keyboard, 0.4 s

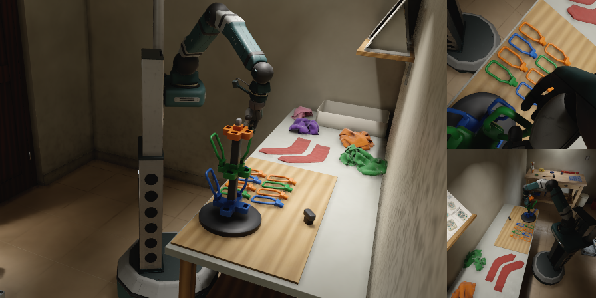R 121 549 1453, -31 82 -48, 34 57 75, 15, tips 17 25 107, 18 67 108, 7 44 71. Base. Camera 1727, 3 39 92, 100 -7 0

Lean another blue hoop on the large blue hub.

> d4 r9 w5 x1 middle 0 0 2
